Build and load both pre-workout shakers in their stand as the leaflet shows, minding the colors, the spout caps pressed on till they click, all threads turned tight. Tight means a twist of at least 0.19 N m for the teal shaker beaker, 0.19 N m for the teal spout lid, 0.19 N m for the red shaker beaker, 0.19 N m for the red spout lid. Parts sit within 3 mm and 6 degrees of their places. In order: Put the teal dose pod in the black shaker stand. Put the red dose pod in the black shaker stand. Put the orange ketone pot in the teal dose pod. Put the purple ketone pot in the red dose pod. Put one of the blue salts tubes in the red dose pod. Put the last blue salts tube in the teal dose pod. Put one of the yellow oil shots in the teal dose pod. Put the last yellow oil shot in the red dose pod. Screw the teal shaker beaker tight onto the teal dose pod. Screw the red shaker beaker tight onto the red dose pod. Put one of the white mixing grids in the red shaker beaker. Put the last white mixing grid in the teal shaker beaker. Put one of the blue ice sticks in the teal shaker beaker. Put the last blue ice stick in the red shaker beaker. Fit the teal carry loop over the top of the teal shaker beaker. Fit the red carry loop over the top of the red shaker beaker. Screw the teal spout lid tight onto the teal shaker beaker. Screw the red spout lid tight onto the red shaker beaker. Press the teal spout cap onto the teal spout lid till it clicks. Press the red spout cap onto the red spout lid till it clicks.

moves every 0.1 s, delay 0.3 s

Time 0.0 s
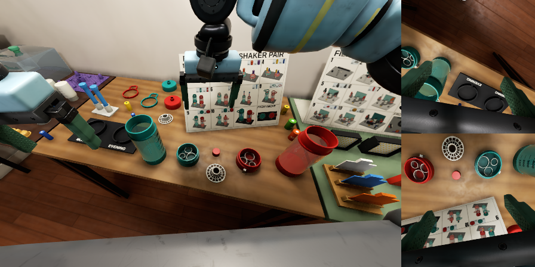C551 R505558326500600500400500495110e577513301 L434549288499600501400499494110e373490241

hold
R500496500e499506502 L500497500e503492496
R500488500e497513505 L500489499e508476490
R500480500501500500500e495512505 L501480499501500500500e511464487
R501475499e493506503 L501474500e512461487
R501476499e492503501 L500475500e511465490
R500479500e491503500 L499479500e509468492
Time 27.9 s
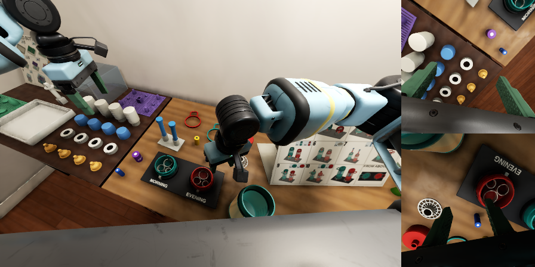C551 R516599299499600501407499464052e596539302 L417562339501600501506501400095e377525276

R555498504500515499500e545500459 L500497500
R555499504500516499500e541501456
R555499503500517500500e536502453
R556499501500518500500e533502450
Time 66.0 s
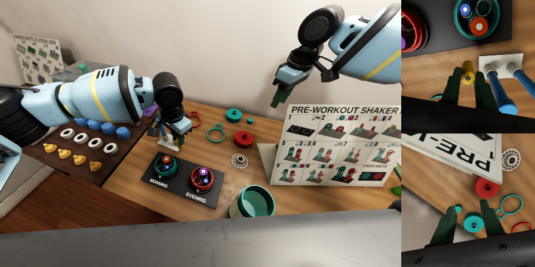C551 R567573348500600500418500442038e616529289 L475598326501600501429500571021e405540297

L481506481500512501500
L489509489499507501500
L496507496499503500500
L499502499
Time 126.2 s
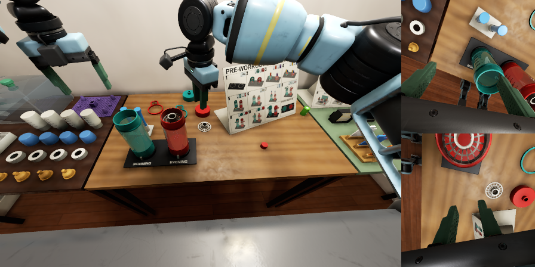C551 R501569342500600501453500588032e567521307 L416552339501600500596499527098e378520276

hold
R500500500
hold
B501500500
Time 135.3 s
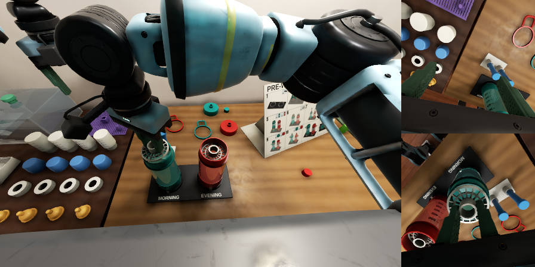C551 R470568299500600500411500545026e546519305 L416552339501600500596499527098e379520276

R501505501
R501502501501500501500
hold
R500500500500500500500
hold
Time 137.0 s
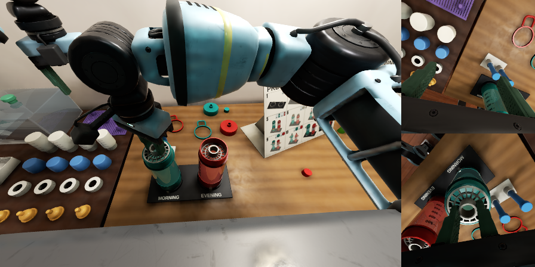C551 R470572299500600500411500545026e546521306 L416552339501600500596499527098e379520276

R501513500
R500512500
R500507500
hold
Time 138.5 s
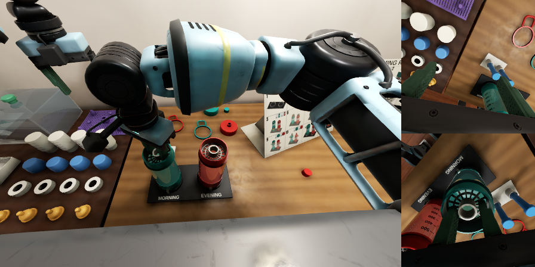C551 R470577299499600500411499545032e547524307 L416552339501600500596499527098e379520276

R515471518 L531523491500509500476
R524479527e523488500 L534532491500511500500
R529488534e528494501 L534535492500512500487
R532495538 L533536491500513500500
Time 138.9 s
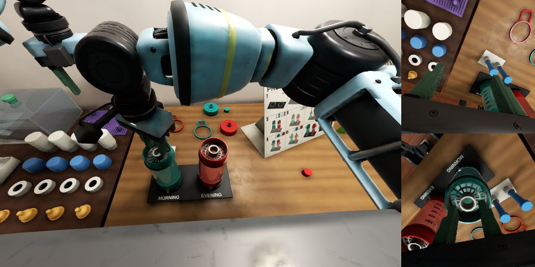C551 R471570301499600501411499545032e549521306 L422553338501600500597499523074e380520278

R532500538 L532536491500513500500
R533503538 L528535492500510500500
R532503537 L523529494500508500500
R532506537 L515523495500505499500
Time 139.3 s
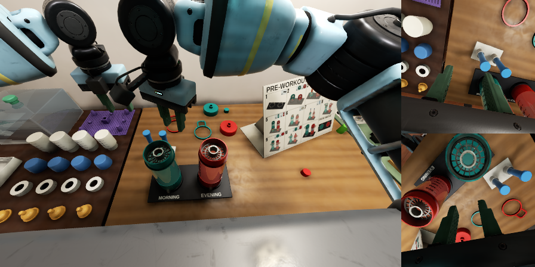C551 R483565315499600500411499545032e560519307 L437569334500600501600500505048e382526282

R531508537 L508518497500503499500e502505503
R527511533500500499500e513506500 L503509499
R523513527 L501502500
R515512518
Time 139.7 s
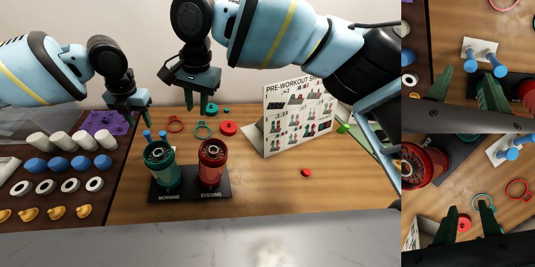C551 R498566332499600500411499545032e570523307 L447582332500600500600500492048e386532286

R508515509
R503508504
hold
hold
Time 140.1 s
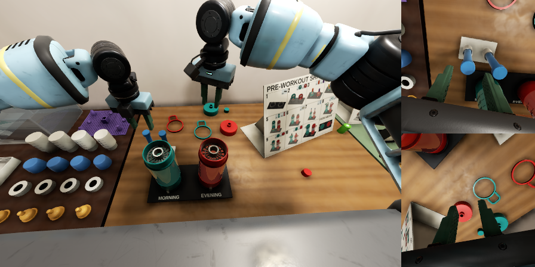C551 R507570343500600500411500545032e575525307 L448583331500600501600500491048e386532286

hold
R500500500 L500506500
L499512500
L499515500
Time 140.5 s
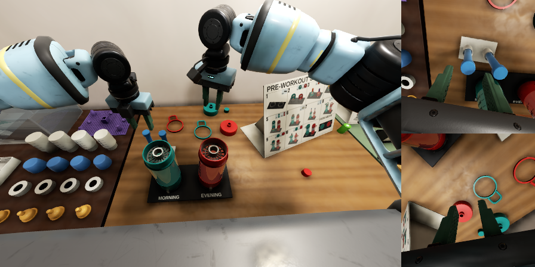C551 R509573344500600500411500545032e576526307 L448584331501600500600500491048e386532286

L500515500500501500490
L500513500
L500508500
L500504500
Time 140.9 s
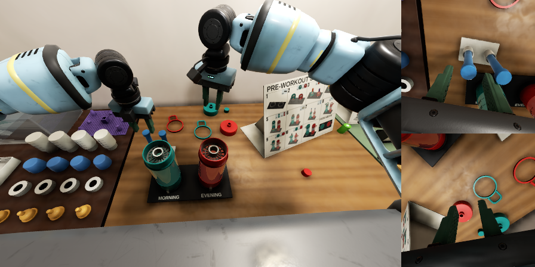C551 R509573344500600500411500545032e576526307 L448589331500600500600500491047e386534286

hold
hold
L500500500500499500481
hold
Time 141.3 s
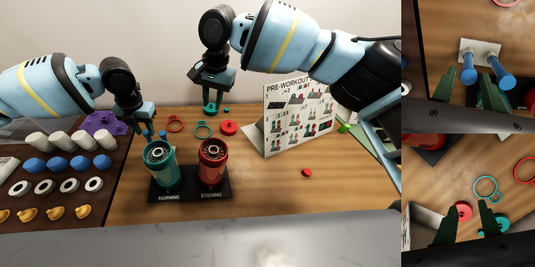C551 R509573344500600500411500545032e576526307 L448592331500600500600500490038e386536286

hold
hold
hold
hold
hold
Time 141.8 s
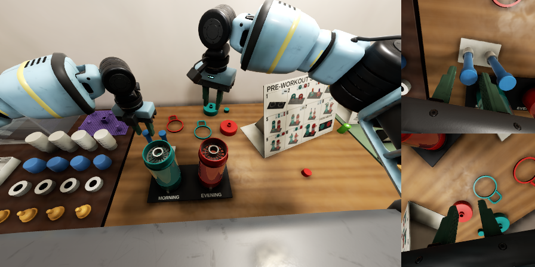C551 R509573344500600500411500545032e576526307 L448592331500600500600500491038e386536286

hold
hold
L500500500500501500490
hold
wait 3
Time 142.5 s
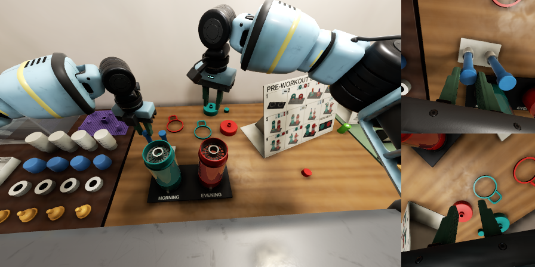C551 R509573344500600500411500545032e576526307 L448592331500600500600500491025e386536286

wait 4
L500490500
L501477499
L502463498500501500500
L503454495500502500500e501477498
L506450489500505500500e503474498
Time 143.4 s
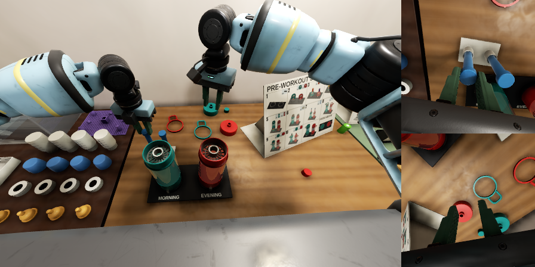C551 R509573344500600500411500545032e576526307 L448589331500600500600500490025e386535286

L510450484500509501500e505477499
L513450482500511501500e506477499
Re500500500 L514452480499512500500e509476499
L516453479499512500500e511474499
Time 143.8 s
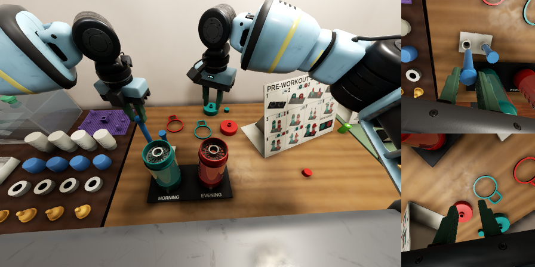C551 R509573344500600500411500545032e576526307 L450568327501600501599500485025e387526285

L517454478500512500500e512471497
L519456475500512500500e514467495
L521462471500512500500e512471494
L523477467500510500500e512481498
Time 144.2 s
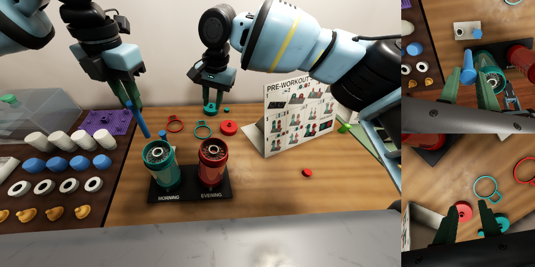C551 R509573344500600500411500545032e576526307 L456547318500600500594500467025e390515284

L522493467499508500500e510489500
L516504475499505499500
L510509484499503499500
L505507493
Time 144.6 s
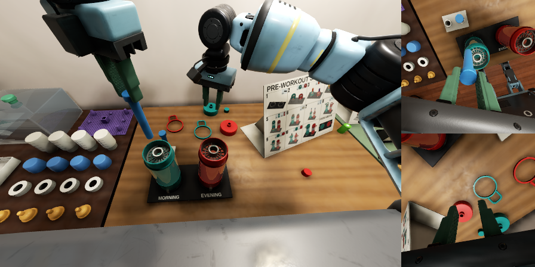C551 R509573344500600500411500545032e575526307 L466534305500600501588501452025e396504283

L502503498
hold
hold
L499504501501500500500
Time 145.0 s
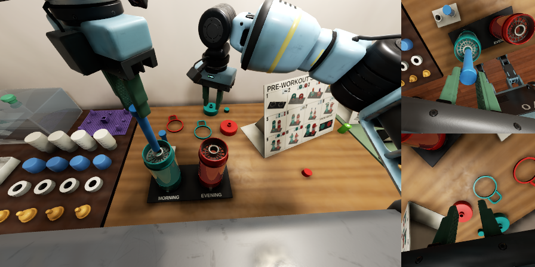C551 R509573344500600500411500545032e576526307 L470537299501600500586499448025e398503283

L499508501
L499509501
L500509500
L500513500
L500519500
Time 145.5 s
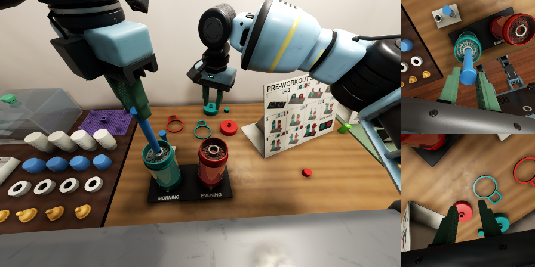C551 R509573344500600500411500545032e576526307 L470538299501600501586500448025e397504283

L500527500e497510503
L500533500e497513504
L499535500e496515504
L499535500500500500500
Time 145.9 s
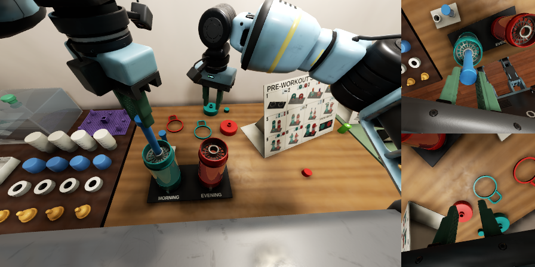C551 R509573344500600500411500545032e576526307 L469544299501600501586500448025e396507285

L500535500
L501534500
L500526500
L499515500
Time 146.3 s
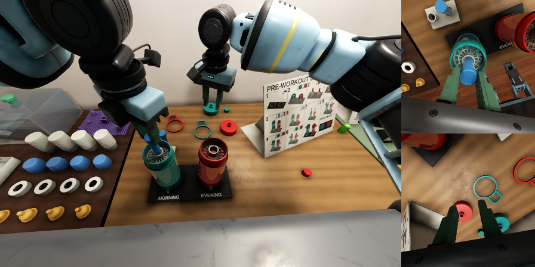C551 R509573344500600500411500545032e576526307 L469560300500600501586500448025e394513286

L499506499
hold
hold
hold
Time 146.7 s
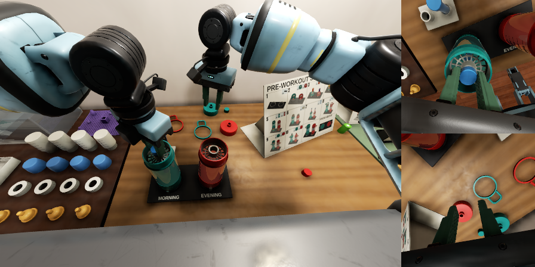C551 R509573344500600500411500545032e576526307 L469571300500600501586500449025e394520288

L500500500500500500510
L500500500500500500507
hold
hold
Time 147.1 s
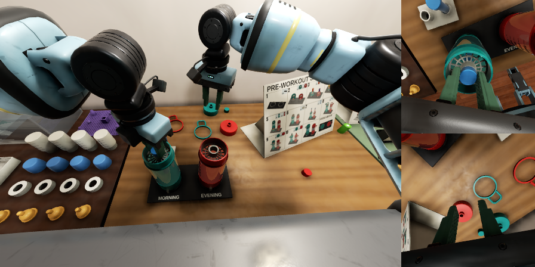C551 R509573344500600500411500545032e576526307 L469572299500600501586500449026e393520288

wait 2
R508502501 L500491501e501492499
R517506501 L500483503500499500505e501489497
R527518501 L498483515500496500500e501492498
R532530502 L494490530500492500505e501498500
